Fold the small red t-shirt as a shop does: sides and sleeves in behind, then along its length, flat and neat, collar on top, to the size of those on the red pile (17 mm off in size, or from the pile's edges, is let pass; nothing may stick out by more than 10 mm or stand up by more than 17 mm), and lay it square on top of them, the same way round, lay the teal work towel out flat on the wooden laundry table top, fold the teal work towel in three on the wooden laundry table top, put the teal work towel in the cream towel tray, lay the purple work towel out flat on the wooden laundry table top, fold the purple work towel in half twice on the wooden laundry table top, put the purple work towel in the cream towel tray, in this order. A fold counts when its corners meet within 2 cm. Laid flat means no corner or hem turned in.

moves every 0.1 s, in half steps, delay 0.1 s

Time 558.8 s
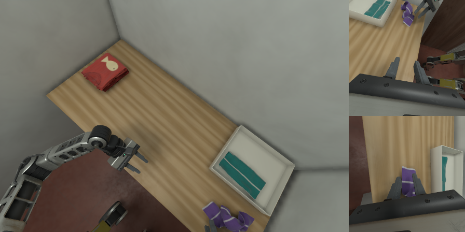C569 R551704200508577564537438570029e538666094 L478675258559570460443501418039e383664255

R503526495512498481500
R503524495511498483500
R501524494510500485500
R503524495510500485500
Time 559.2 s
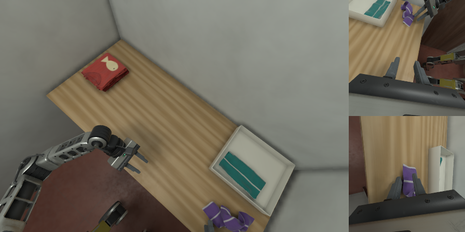C569 R552709199516570570528429565029e534667089 L478675258559570460443501418039e383664255

R502522496509500487500
R503518499506500489500
R503514499505500491500
R501508498
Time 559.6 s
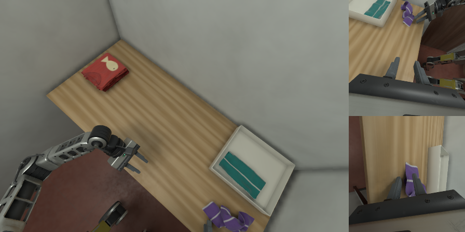C569 R552714198523563574520422560029e529670086 L478675258559570460443501418039e383664255

R501504498501500498500
R500500500
hold
hold
hold
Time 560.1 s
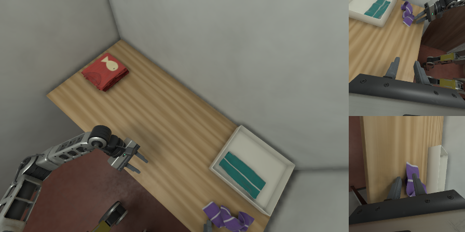C569 R552715198524562575519421559029e528671086 L478675258559570460443501418039e383664255

hold
R502500501
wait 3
R504502502
R508504502
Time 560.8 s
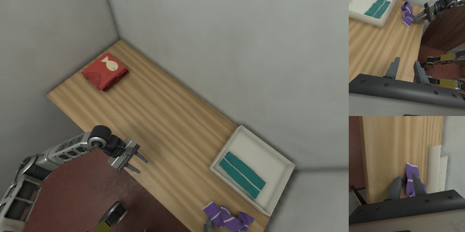C569 R552715198524562575519421559029e528671086 L478675258559570460443501418039e383664255

R510506503
R512506502
R512504507
R511502508
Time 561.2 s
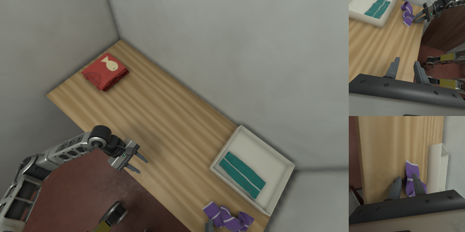C569 R554716198524562575519421559029e529671087 L478675258559570460443501418039e383664255

R511502510
R511500513
R510500515
R510500515
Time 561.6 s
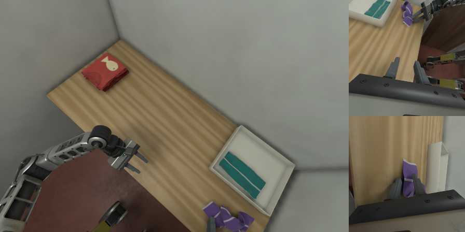C569 R557716201524562575519421559029e530672089 L478675258559570460443501418039e383664255

R509500514
R507500513
R504500509
R503498508
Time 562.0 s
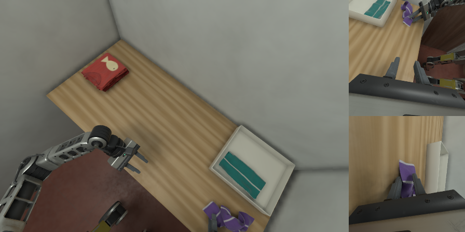C569 R559716204524562575519421559029e531673092 L478675258559570460443501418039e383664255

R502500505
hold
R500500500
hold
R500500500500500500497
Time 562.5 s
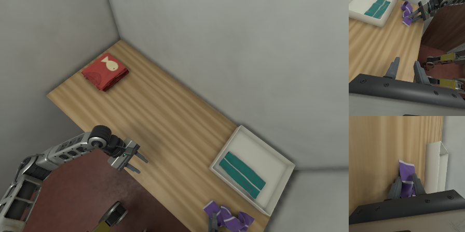C569 R559716205524562575519421559029e531673094 L478675258559570460443501418039e383664255

R500504500
R499506497500500500495
R497506496
R498504499500500500495
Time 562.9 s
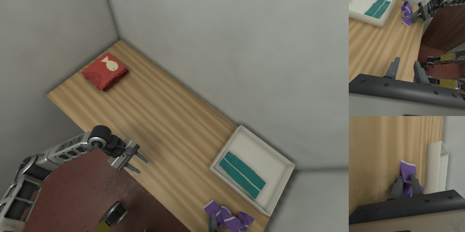C569 R559717205524562575519421559022e531673093 L478675258559570460443501418039e383664255

R498506499
R498506499500500500495
R497506496
R497504496500500500497
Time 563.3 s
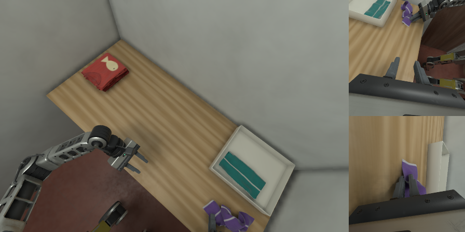C569 R559718204524562575519421559012e531674093 L478675258559570460443501418039e383664255

R498504499
R499502502500500500497
hold
R500500500500500500505
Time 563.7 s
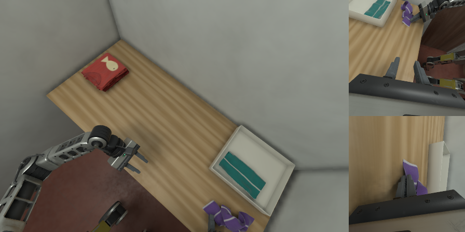C569 R558719204524562575519421559002e530674093 L478675258559570460443501418039e383664255

R500500500500500500497
R500500500500500500497
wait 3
R500500500500500500505
hold
hold
R503488499 L500500500498500499500
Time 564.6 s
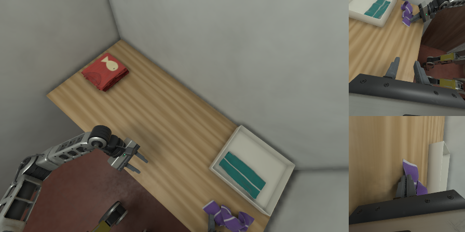C569 R558719204524562575519421559002e530674093 L478675258559570460443501418039e383664255

R506476501498498499500 L499500502497500496500
R507468504 L499500502497500496500
R504464505497498501500 L499500502497500496500
R505460503497496501500 L499500502497502496500
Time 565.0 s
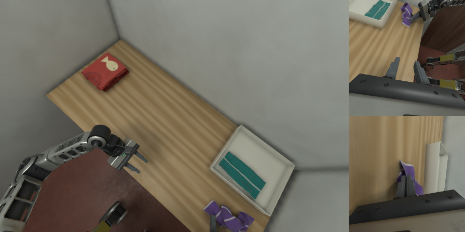C569 R559714204523562575518422560002e532672093 L477675258560569459443500418039e383664255

R507458504497496501500 L499500502496502495500
R505454503497496501500 L501498503497500494500
R504450502497496501500 L501498503497500494500
R501446503499492502500 L498500504496502495500
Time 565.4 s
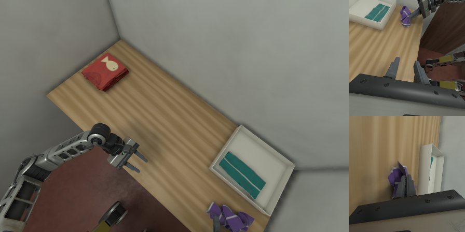C569 R560705205521564574517423562002e537667093 L477675258562565457442501418039e382665254

R499444502499490502500 L498500504494502495500
R496440503497490501500 L499500502495502493500
R496436503498488499500 L499500502495500493500
R496434503498488499500 L500500504495500493500
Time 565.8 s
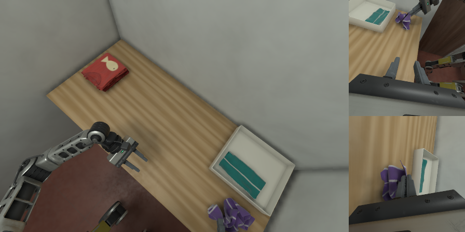C569 R560693205516565574514424564002e541660093 L477675259564561454441500419039e382666253

R495434504497488501500 L500500504495502493500
R495432506497486501500 L498498504493502492500
R495432506497486501500 L499498502493500492500
R492432507497486501500 L501500503495500493500
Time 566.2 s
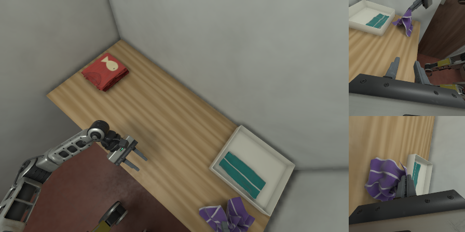C569 R559678206509566574507425566002e545654095 L477674260567555450441500420039e381667252

R488432510500484500500 L500500504493502492500
R482432513500482500500 L498500504493502492500
R476430515498482499500 L498500504493502492500
R471430516497482501500 L498500504495502493500
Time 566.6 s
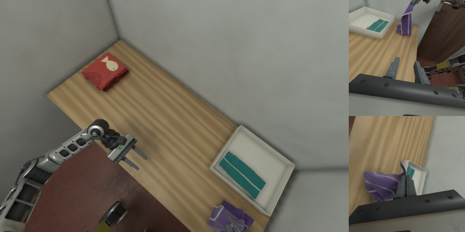C569 R557665208501567574501426567002e549651100 L477674260570549448440499420039e381669251

R468432517497482501500 L498500504495502493500
R466434518498482499500 L500498504494500490500
R465436520500484500500 L500498504494500490500
R462440521500484500500 L498500504493502492500
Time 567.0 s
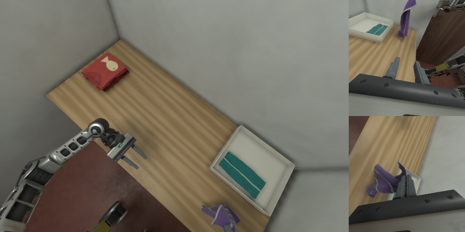C569 R550648212490569572490427568002e553648111 L477674261572541445439500421039e381670250

R461444522498484499500 L499500502493502492500
R464448522498484499500 L501500503495500493500
R464452522499484502500 L500498504495500493500
R462454521500484500500 L498498504495502493500
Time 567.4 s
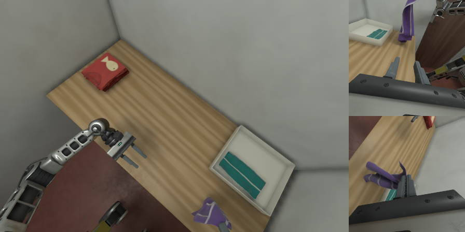C569 R541636216482569570482428567002e555644123 L476674262574534442439500421039e382672249

R462458521498486499500 L499500502495502493500
R461462522498488499500 L499500502494502495500
R461464522500488500500 L498500504494502495500
R461468522500488500500 L500500504497500494500
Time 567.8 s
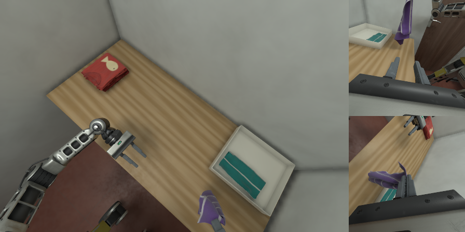C569 R533627221475570567475429565002e555639134 L476674263575528440437500422039e383673248

R462470521500488500500 L499500502497500494500
R463472519500488500500 L499500502496500495500
R465476520500490500500 L499500502496502495500
R467478519500492500500 L499500502496502495500
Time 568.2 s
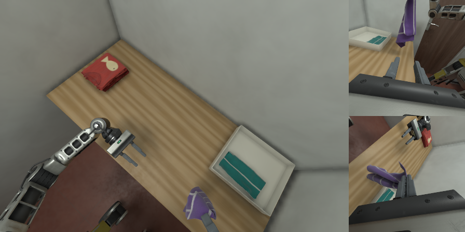C569 R525620225469570564469429563002e554635143 L476674263576523439437500422039e384674247

R471480516500492500500e489492533 L501498503496500495500
R472484515500492500500 L500500500497500496500
R476488515500494500500 L500500500
R486492509 L499500502499500497500
